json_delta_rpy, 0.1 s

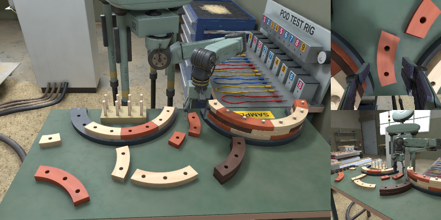R 571 8 36, 0 0 -100, -42 -91 0, 68. Base. Camera 1244 -490 636, -72 38 -58, 44 90 4

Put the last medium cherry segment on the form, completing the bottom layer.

{"arm": {"position": {"x": 0.3, "y": -0.1, "z": -5.1}, "rotation": {"roll": -0.2, "pitch": -0.2, "yaw": -0.3}}}
